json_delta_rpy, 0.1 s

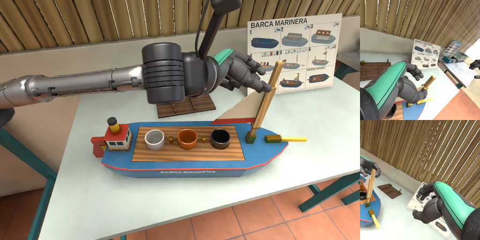R 519 -402 343, 20 51 -84, 70 52 48, 35, tips 15 22 124, 24 72 125, 6 72 126, -10 40 66, -22 39 59. L 464 -101 280, 12 -88 -45, -99 -14 1, 33, tips 15 -23 124, 23 -71 125, 6 -71 125, -10 -40 66, -21 -39 59. Base. Head 9 37. Camera 153 13 469, 69 12 -72, 15 -99 -2

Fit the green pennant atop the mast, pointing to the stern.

{"right": {"grip": 0.37}, "left": {"position": {"x": 0.0, "y": 0.7, "z": 0.6}}}
